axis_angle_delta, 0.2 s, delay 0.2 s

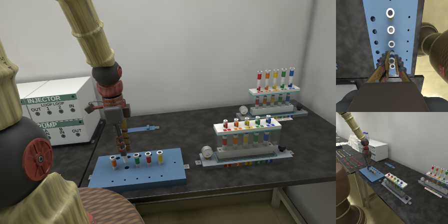R 411 -188 911, 2 -1 -100, -96 29 -2, 14. Base. Camera -278 -142 1352, 86 -28 -43, -35 -93 -9

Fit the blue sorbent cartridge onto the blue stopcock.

position: -1.5 -5.0 7.6; rotation: 0.42 0.91 -0.04 0.4; gripper: 0.7
base: 0.0 0.0 0.0
